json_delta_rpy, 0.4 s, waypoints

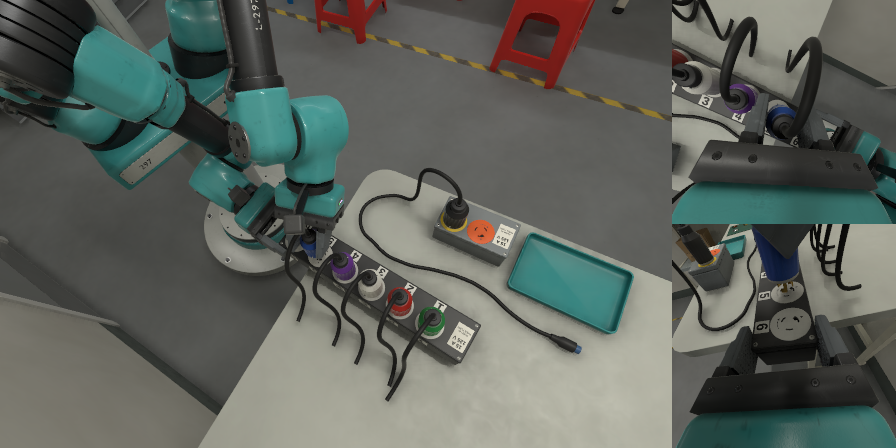R 582 -36 46, 95 19 -25, 20 -98 0, 70. L 655 -37 126, 29 -52 -81, -87 -49 0, 37. Camera 904 -97 671, -40 19 -90, 68 72 -15

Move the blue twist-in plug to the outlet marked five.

{"right": {"position": {"x": 0.4, "y": 0.0, "z": 0.1}, "rotation": {"roll": -0.1, "pitch": 0.0, "yaw": -0.1}, "grip": 0.60}, "left": {"position": {"x": 2.6, "y": 0.3, "z": -4.9}, "rotation": {"roll": 0.0, "pitch": -0.1, "yaw": 0.1}, "grip": 0.29}}
